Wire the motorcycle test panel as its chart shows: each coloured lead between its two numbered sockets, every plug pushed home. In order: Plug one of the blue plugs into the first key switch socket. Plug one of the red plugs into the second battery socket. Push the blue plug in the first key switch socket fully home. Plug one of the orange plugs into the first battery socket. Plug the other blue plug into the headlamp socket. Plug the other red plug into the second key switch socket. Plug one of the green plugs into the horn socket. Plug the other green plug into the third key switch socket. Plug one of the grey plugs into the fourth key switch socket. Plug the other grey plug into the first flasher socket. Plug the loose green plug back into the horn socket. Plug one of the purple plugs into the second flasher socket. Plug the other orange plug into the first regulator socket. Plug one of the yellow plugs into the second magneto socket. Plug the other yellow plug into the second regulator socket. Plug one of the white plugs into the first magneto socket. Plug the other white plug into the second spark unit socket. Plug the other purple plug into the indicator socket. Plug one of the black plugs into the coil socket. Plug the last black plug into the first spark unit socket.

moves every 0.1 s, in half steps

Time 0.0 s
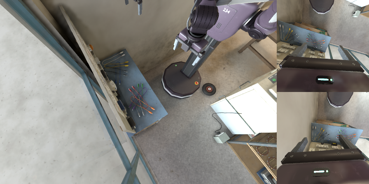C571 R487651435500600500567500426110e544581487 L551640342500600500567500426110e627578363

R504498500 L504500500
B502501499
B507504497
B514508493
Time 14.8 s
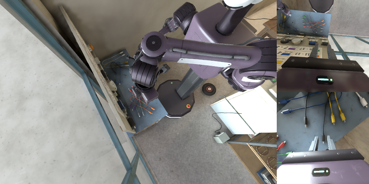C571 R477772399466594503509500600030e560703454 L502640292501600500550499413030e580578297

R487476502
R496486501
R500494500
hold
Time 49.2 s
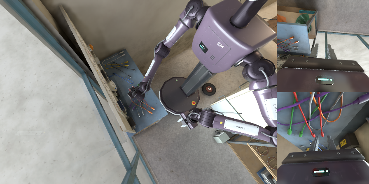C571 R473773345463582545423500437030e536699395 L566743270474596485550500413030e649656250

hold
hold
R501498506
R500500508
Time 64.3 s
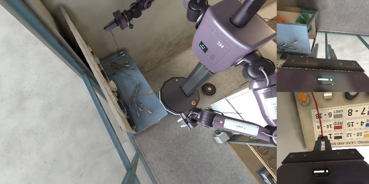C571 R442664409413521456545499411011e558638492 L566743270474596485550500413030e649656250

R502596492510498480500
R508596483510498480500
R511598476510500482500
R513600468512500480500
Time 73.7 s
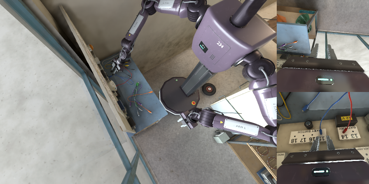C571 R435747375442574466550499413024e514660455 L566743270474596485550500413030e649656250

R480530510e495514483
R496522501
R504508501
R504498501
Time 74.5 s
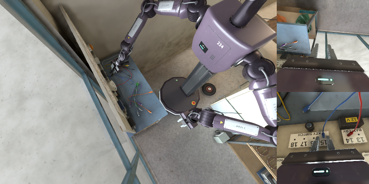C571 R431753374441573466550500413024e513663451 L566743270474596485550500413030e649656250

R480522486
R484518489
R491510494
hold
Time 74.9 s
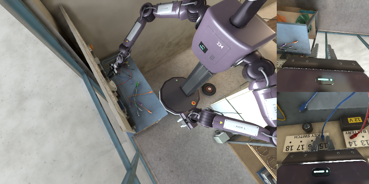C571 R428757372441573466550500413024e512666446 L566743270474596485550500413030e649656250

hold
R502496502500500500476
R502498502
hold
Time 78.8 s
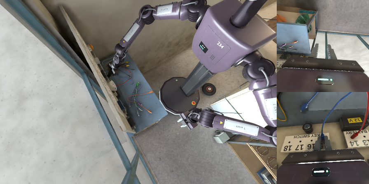C571 R427757371448580470550500413011e510665441 L565743270474596485550500413030e649656250

hold
R504494501
hold
R504494501500500502500
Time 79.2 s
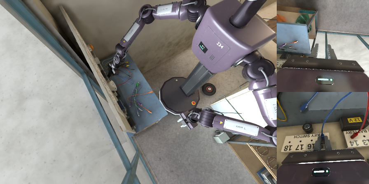C571 R427756371448580470550500413011e510665441 L566743270474596485550500413030e649656250

R505496503
R520496512
R534496521
R538498522
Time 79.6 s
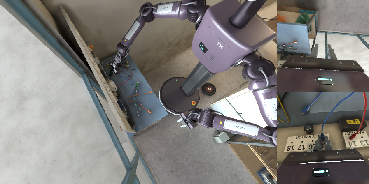C571 R430756373447579470550500413011e511665446 L566743270474596485550500413030e649656250

R533500517
R518500510
hold
hold
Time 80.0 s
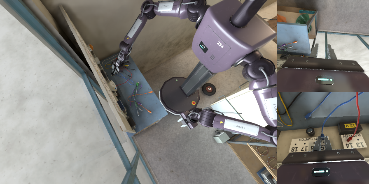C571 R435756376447579470550500413011e513664450 L566743270474596485550500413030e649656250

R502498500
R502496500
R493496496503500495500e489494475
R484496491506500491500
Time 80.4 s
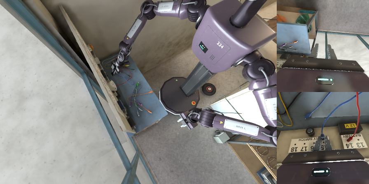C571 R434756375448580470550500413011e512664448 L566743270474596485550500413030e649656250

R480496486506500493500
R482498486
R484498491
R487496493
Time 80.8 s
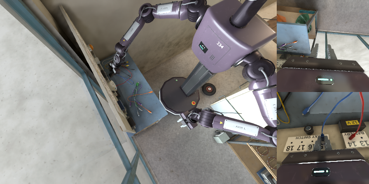C571 R429756372451583472550500413011e510664442 L566743270474596485550500413030e649656250

R491496494
R491498494
R489498496
R487498493
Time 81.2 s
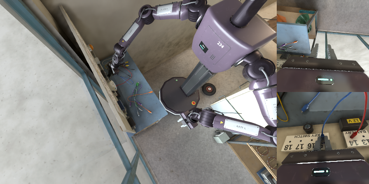C571 R427756371452583472550500413011e509664439 L566743270474595485550500413030e649656250

R485498493
R486498491
R485496493
R487496493
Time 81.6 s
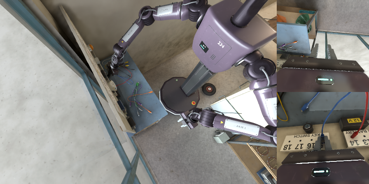C571 R426756371452584473550501413011e508665437 L566743270474595485550500413030e649656250

hold
hold
hold
R500496500
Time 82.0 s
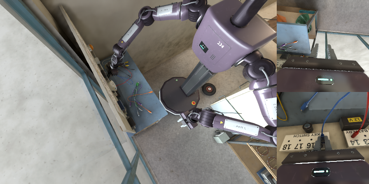C571 R426756371452584473550501413011e508665436 L566743270474596485550500413030e649656250

R505496503
hold
R506494501
hold
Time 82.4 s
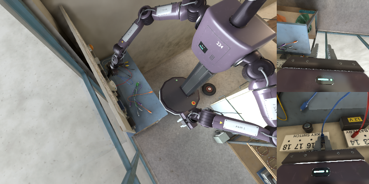C571 R426756370451583472550501413011e509665438 L565743270474596485550500413030e649656250

hold
R506494501498500500513
hold
R505494503500500500500
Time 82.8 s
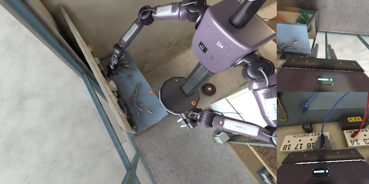C571 R426756370451583472550500413011e509665438 L565743270474596485550500413030e649656250

hold
hold
R504498501
R504498501
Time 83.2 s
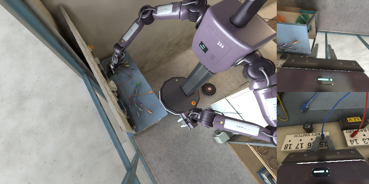C571 R426755371451583472550500413024e509665439 L566743270474596485550500413030e649656250

R518482510
R537464518500496500506
R562456515500478500500
R583462505500458498500e516466560
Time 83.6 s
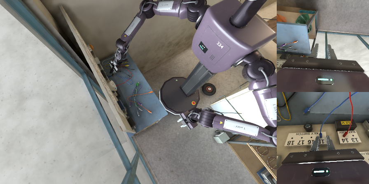C571 R436748373455583467559500419024e511661449 L566743270474596485550500413030e649656250

R585474493502444498500
R581486482502436498500
R578492477500432498500
R578492477500432498500
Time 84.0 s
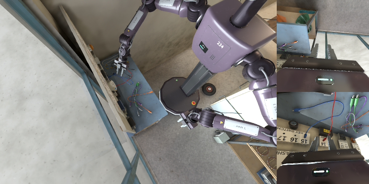C571 R454745369476584451590500456030e514656457 L566743270474596485550500413030e649656250

R582490480502434498500
R581490482502434498500
R579492481502434500500e486486481
R578498479502434500500
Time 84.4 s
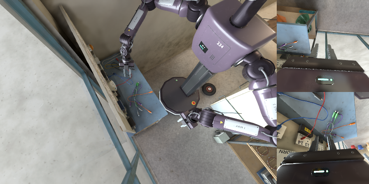C571 R471744365502585447600501505030e513653457 L566743270474596485550500413030e649656250

R572502476502434498500
R568506475502434498500
R564512474502434500500
R563516472502434500500
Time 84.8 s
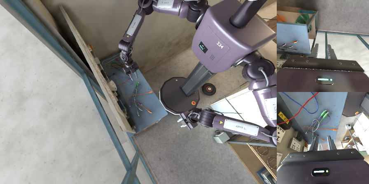C571 R486746359528585456585500553030e508652447 L566743270474596485550500413030e649656250

R559524471502434502500
R555528470502434502500e478496400
R553532470502436502500e482494390
R549532469502436502500
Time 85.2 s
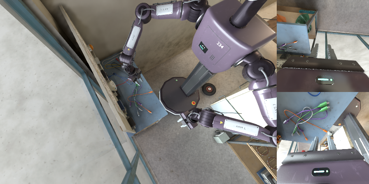C571 R496752353543586472554501584030e504651427 L566743270474596485550500413030e649656250

R549534471502434502500
R549532469502434502500
R549532469502436502500
R547536471500438502500
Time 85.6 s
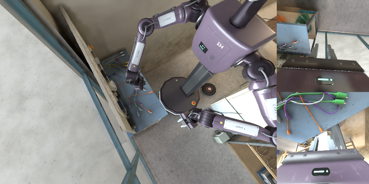C571 R508760345549587500500500600030e506652401 L566743270474596485550500413030e649656250

R541546478500446502500
R533554486499460504500e544550423
R522550494500478502500e541556451
R512538502e530542473
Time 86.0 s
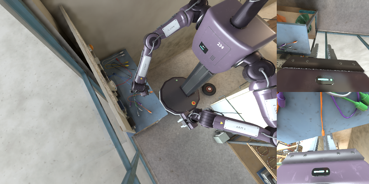C571 R514770341547587512475500597030e515661384 L566743270474596485550500413030e649656250

R505520505
hold
hold
hold
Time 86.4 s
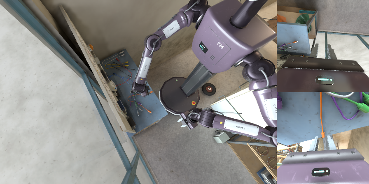C571 R514773342547587512475500597030e516663383 L566743270474596485550500413030e649656250

hold
hold
hold
R501498506
hold
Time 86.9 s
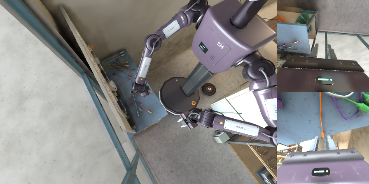C571 R514773342547587512475500597030e516663383 L566743270474596485550500413030e649656250

hold
hold
R517514508
R528530512498498500500
R522534511
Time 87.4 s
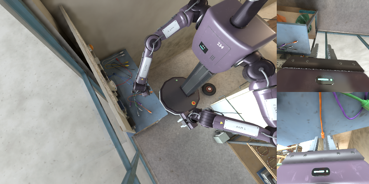C571 R517777343547587512475500597030e516665384 L566743270474596485550500413030e649656250

R509528506
R505516503
hold
hold
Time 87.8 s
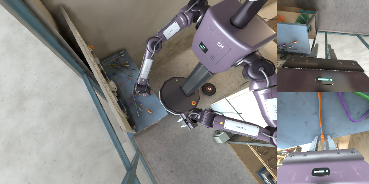C571 R518781343547587512475500597030e518668383 L566743270474596485550500413030e649656250

R501500504500500500470
hold
hold
hold
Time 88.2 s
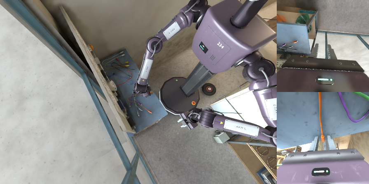C571 R518781343547587512475500597030e518668383 L566743270474596485550500413030e649656250

hold
hold
hold
hold
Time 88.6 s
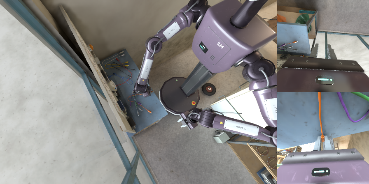C571 R518781343547587512475500597011e518668383 L566743270474596485550500413030e649656250

hold
hold
R502486502
R500472502
R494456501500508500500
